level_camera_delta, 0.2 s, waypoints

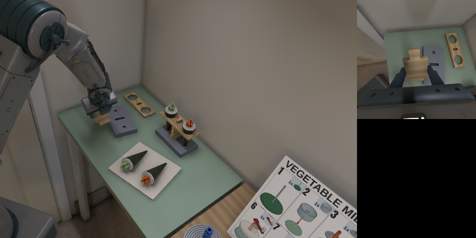R -199 715 817, -12 88 46, 82 -18 54, 57. Base. Camera 820, 9 66 75, 99 -13 0

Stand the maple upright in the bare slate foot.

R502502515511500512491
